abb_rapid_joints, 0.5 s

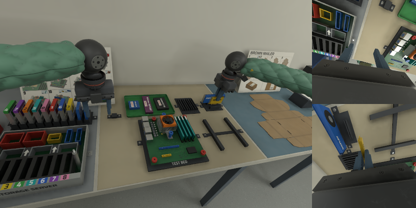R joints 88 56 -86 109 -91 92 -36, 741 -289 932, 0 0 -100, -100 1 0, 6. L joints 110 63 -106 123 98 -86 -115, 633 302 983, 0 0 -100, 11 -99 0, 60. Torso joints 587. Base. Camera 208 247 1380, 72 -27 -64, -23 -96 14
T_ROB_R: MoveAbsJ [87.8,55.7,-86.1,109.3,-90.8,92.1,-36.1], vmax, fine, tool0;
T_ROB_R: g_MoveTo 6.3;
T_ROB_L: MoveAbsJ [110.0,63.1,-106.3,123.4,98.0,-86.3,-115.1], vmax, fine, tool0;
T_ROB_L: g_MoveTo 60.4;
Set_torso [587.1];
Set_base [0.0,0.0,0.0];

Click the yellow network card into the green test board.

T_ROB_R: MoveAbsJ [88.6,49.5,-86.1,119.6,-89.6,92.6,-19.5], vmax, fine, tool0;
T_ROB_R: g_MoveTo 0.3;
T_ROB_L: MoveAbsJ [110.1,63.1,-106.3,123.4,98.1,-86.4,-115.1], vmax, fine, tool0;
Set_torso [585.7];
Set_base [0.1,0.0,0.0];
